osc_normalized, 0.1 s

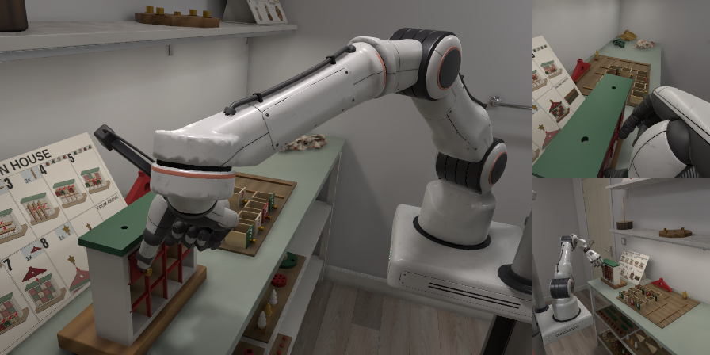R 557 453 1055, 47 -1 -88, -2 -100 0, 33, tips 21 29 176, 21 104 178, 9 61 105, -14 58 92, -31 56 83. Base. Camera 232 948 1427, 27 -88 -38, -94 -32 7

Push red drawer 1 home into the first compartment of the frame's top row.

[0.013, -0.001, 0.003, 0.000, 0.000, 0.000, 0.52, 0.000, 0.000, 0.000, 0.000, 0.000, 0.000, 0.000, 0.000, 0.000, 0.000, -0.007, 0.008, 0.000, 0.000, 0.000, 0.000, 0.000, 0.000]
